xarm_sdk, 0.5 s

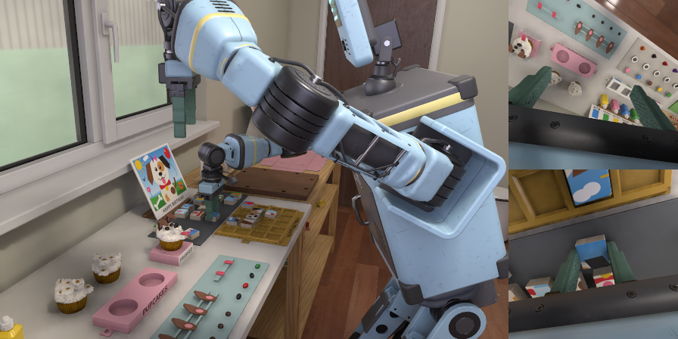R 512 -339 20, 0 -1 -100, 31 95 -1, 38. L 504 203 437, 0 0 -100, 0 100 0, 110. Base. Camera 365 1017 605, 1 -95 -30, -100 -1 2
right.set_servo_cartesian([512.4, -339.2, 19.9, -179.5, -0.1, 161.9])
right.set_gripper_position(295)
left.set_servo_cartesian([503.8, 202.6, 436.8, -179.9, 0.1, -180.0])
left.set_gripper_position(850)
base.move(0.0, 0.0, 0.0)

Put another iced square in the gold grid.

right.set_servo_cartesian([512.5, -339.2, 31.4, -179.6, -0.1, 162.0])
right.set_gripper_position(272)
left.set_servo_cartesian([503.9, 202.6, 436.7, -179.9, 0.1, -180.0])
